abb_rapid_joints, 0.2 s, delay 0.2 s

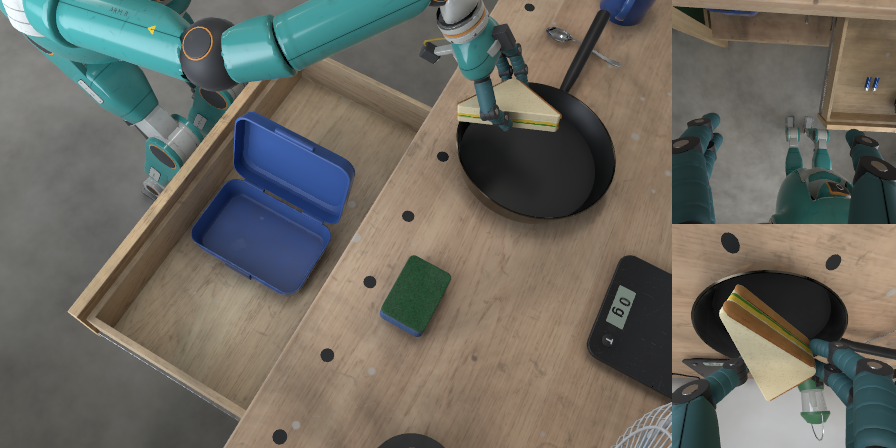R joints 128 32 -49 47 -121 82 117, 785 -37 269, 59 14 -79, -22 98 1, 53, tips 0 -37 145, 12 34 146, -12 31 147. L joints 159 70 -87 88 -56 110 -34, 482 188 355, 0 0 -100, 0 -100 0, 126, tips 0 75 145, 12 -74 147, -12 -74 147. Torso joints 296. Camera 804 -625 976, -18 38 -91, 87 50 4
T_ROB_R: MoveAbsJ [128.3,32.0,-49.3,46.8,-121.3,81.6,116.6], vmax, fine, tool0;
T_ROB_R: g_MoveTo 52.6;
T_ROB_R: Set_thumb [0.0,-37.2,145.2];
T_ROB_R: Set_index [11.5,33.9,146.4];
T_ROB_R: Set_middle [-11.5,31.0,146.6];
T_ROB_L: MoveAbsJ [159.1,70.2,-87.4,87.9,-56.4,110.4,-34.0], vmax, fine, tool0;
T_ROB_L: g_MoveTo 126.1;
T_ROB_L: Set_thumb [0.0,75.1,145.4];
T_ROB_L: Set_index [11.5,-74.0,146.6];
T_ROB_L: Set_middle [-11.5,-74.0,146.5];
Set_torso [295.6];

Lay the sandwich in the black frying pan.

T_ROB_R: MoveAbsJ [126.1,28.7,-50.3,40.0,-123.1,73.1,114.1], vmax, fine, tool0;
T_ROB_R: g_MoveTo 37.6;
T_ROB_R: Set_thumb [0.0,-29.8,144.1];
T_ROB_R: Set_index [11.5,26.5,145.3];
T_ROB_R: Set_middle [-11.5,25.7,145.2];
